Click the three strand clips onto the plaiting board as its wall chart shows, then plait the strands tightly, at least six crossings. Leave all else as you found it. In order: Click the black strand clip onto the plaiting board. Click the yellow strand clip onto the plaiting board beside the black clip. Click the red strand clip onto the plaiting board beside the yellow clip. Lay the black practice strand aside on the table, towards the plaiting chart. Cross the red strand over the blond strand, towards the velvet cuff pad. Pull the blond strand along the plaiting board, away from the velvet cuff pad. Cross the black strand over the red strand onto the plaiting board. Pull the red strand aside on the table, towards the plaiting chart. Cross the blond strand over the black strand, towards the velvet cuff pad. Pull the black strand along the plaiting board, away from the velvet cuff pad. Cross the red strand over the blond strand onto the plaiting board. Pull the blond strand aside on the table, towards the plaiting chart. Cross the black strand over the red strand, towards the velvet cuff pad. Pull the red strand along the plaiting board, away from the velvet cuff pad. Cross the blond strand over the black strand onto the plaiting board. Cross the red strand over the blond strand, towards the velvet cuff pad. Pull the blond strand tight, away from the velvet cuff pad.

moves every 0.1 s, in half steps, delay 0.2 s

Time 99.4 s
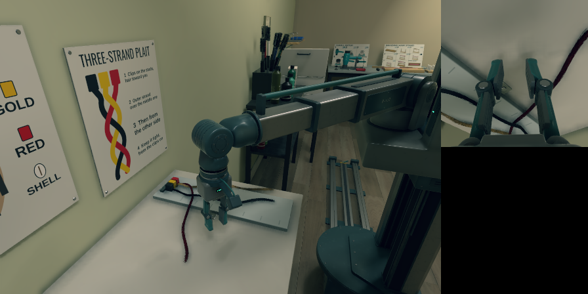C526 R492614369500600500411501454028e513557382

R450502462500530500500
R473502478500516500500
hold
hold
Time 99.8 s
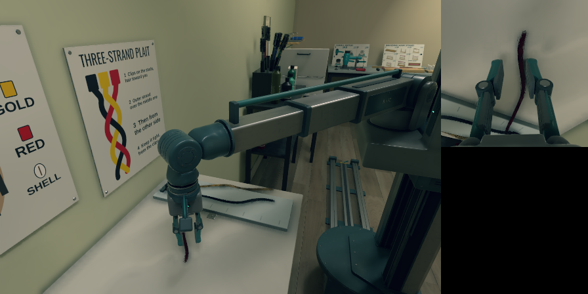C526 R478615358501600501402501482028e499558371

hold
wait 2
R501514496
R502530492499502502500
R502542492
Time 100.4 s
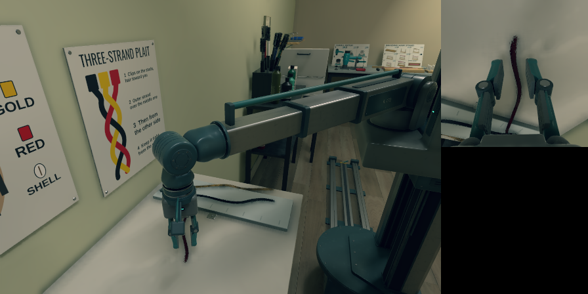C526 R476615357500600501401500485028e497558370

R503542497500502500472
R500528500
R500516500
hold
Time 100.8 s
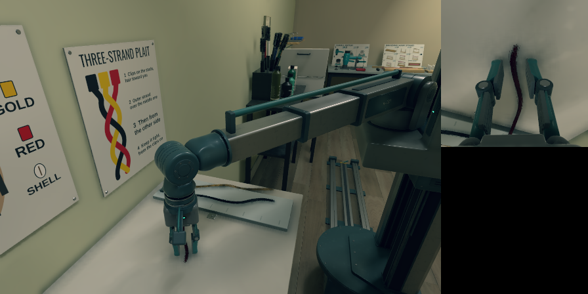C526 R477621356500600500401500486028e498563369

hold
hold
hold
hold
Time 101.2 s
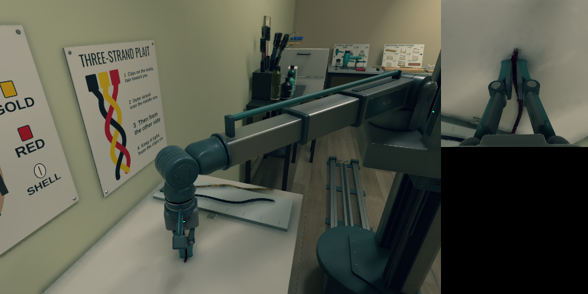C526 R477622356500600500401500486005e498565369

R500500500
R501490498500498500500
R499478496
R480462491500504500500
R455456484500514500500
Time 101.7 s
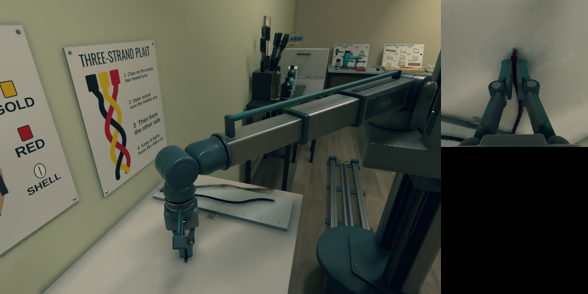C526 R477622356500600500401500486005e498564369

R411470477500532500500
R381488471500548500500
R381512473500550500500
R402528479500540500500
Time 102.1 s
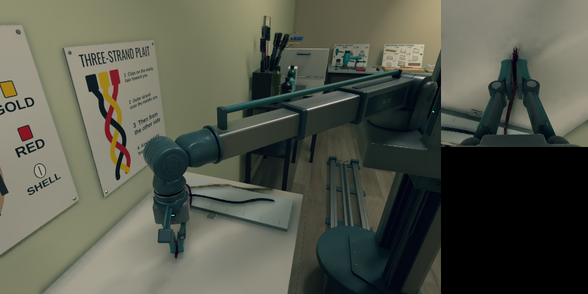C526 R470616353500600500400500493005e491559366

R441536489499524502500
R472534495499512502500
R494524498
R501512498
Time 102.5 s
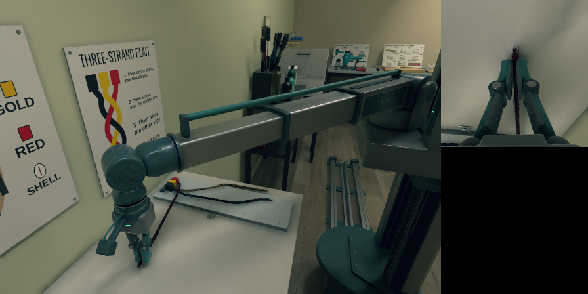C526 R452619349501600501402500518005e474562362

hold
hold
R501500498500500500513
hold
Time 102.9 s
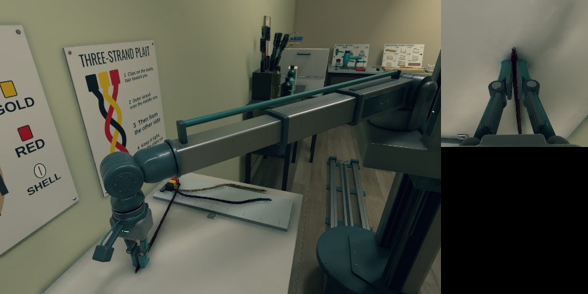C526 R451622349500600500402500520005e473564362

hold
hold
R500496500
R500484500
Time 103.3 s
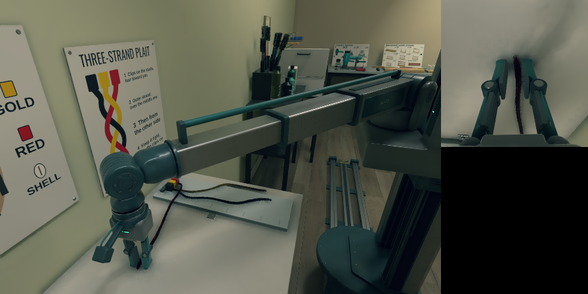C526 R452622349500600500402500520018e473564361

R503470503500498500500
R520454518500486500500
R542446538500472500500
R576458565500452500500
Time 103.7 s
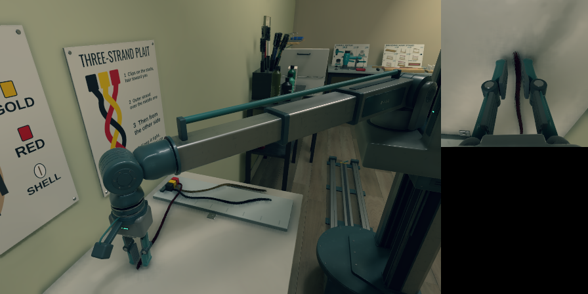C526 R452619349500600500402500519018e473562361

R604478587500436500500
R620498601500426500500
R625504607500422500500
R627504607501422498500
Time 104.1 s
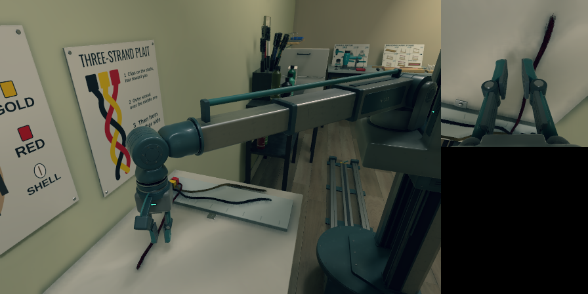C526 R465613360499600500401500490018e484556370

R627504607501420498500
R625504607501420498500
R625504607500420500503
R625504607500422500500
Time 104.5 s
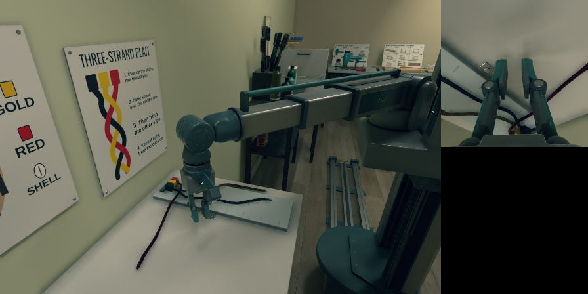C526 R487613379500600500416500446018e506557389

R628504605501422498500
R628504605502420499500
R623504606502422499500
R615504598500426500500
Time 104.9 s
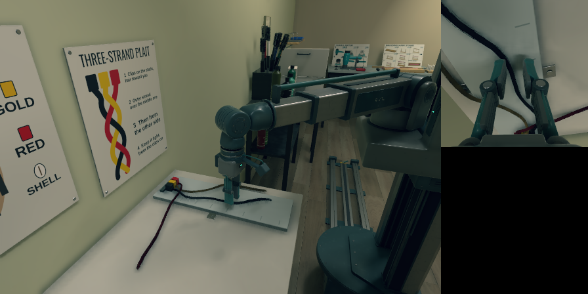C526 R508614398500600499450499413021e529557407

R604504587500434500500
R578502566500450500500
R552502545502466499500
R527500524
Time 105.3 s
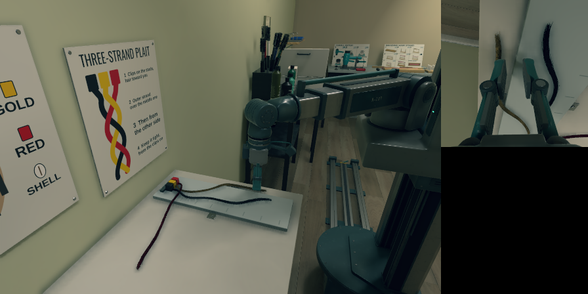C526 R528615415499600499491499400021e549558423

hold
R501500502500498500500
R500500500
hold
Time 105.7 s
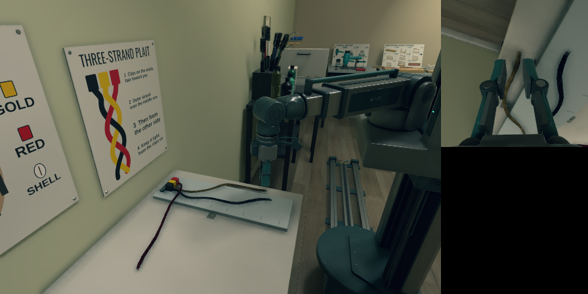C526 R533615419500600500502500400021e556558428

R500500500500502500500
R494502500500516500500
R487506501500530500500
R482518499500546500500
R480530499500554500500
R484538500500542500500
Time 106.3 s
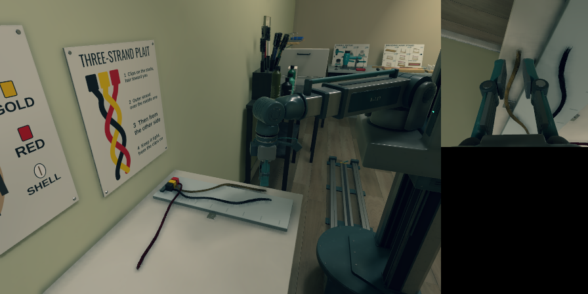C526 R532615419500600500494500400021e555558429

R492538500500522500479
R498528499
hold
R500504500
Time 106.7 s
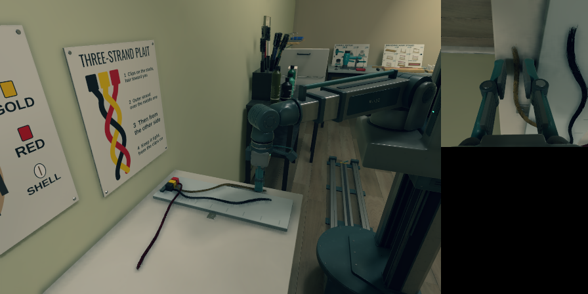C526 R529621419500600500470500405021e552563428

hold
hold
hold
hold
